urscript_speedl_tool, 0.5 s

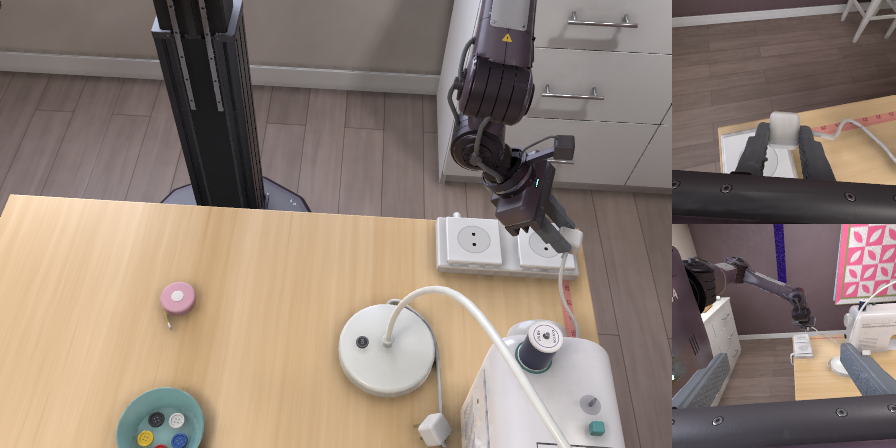R -373 469 685, 99 15 -3, -3 -2 -100, 110. L 336 796 545, 68 69 -25, -35 0 -94, 29. Camera 895, 1 82 58, 100 -1 0

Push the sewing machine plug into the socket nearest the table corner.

speedl(in_tool([0.000, 0.000, 0.000, 0.00, 0.00, 0.00]), a=5) # right
rq_move(0) # right
speedl(in_tool([-0.022, -0.051, 0.004, 0.39, 0.00, -0.35]), a=5) # left
rq_move(255) # left
